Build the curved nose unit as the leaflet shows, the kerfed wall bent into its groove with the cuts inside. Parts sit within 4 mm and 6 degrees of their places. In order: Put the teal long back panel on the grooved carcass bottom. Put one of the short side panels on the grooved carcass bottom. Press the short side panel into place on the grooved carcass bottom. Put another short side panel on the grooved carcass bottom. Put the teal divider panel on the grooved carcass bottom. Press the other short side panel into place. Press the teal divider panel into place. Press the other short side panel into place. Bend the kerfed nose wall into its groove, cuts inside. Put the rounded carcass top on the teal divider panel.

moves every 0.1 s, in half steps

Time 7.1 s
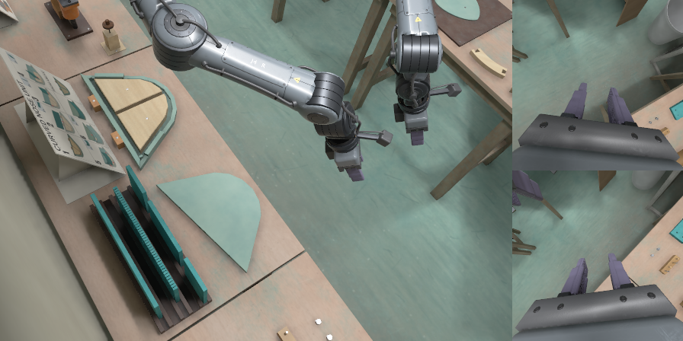C561 R580732377549587497493500400040e477657400 L621732405542591497493500400040e589642475

B501501479
B501501469
B502501459
B503502451
B503502443
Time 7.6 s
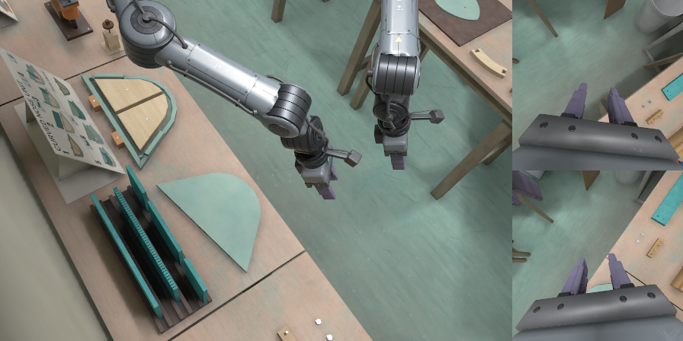C561 R560731363548587490478500402040e463657401 L605732384541591491478500402040e584642460

B503502436
B504502431
B504502426
B504502424
B504502422
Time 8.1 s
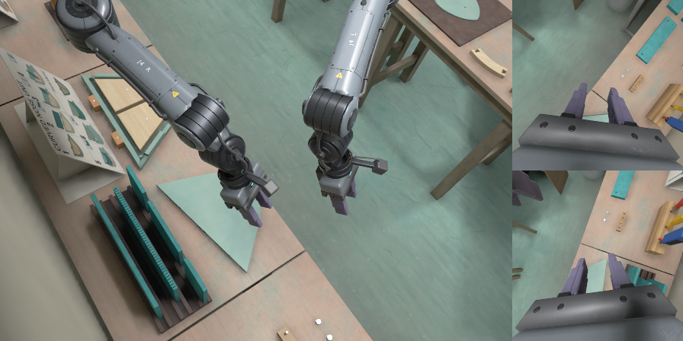C561 R517732345543587477452500412040e435657408 L566732352537591480452500412040e568642432

B504503422
B504503423
B504502426
R500500500500500502500 B504502429
B503502435
